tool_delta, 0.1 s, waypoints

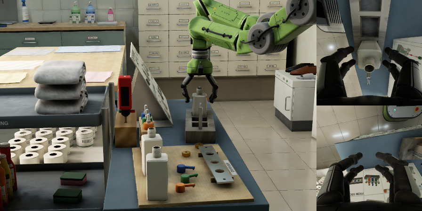R 181 349 1898, 0 100 0, -9 0 -100, 30, tips 18 -23 147, 18 23 147, -18 23 147, -18 -23 147. L 146 414 1662, 0 100 0, -100 0 7, 71, tips 18 44 146, 18 -44 147, -18 -43 146, -18 43 146. Base. Camera 519, 0 26 97, 100 1 0

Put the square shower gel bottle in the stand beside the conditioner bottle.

R500501499500500500501t500499501i500501500m500501500r500499500 L505501475500500498501t500500500i500500500m500500500r500501500 B500500500
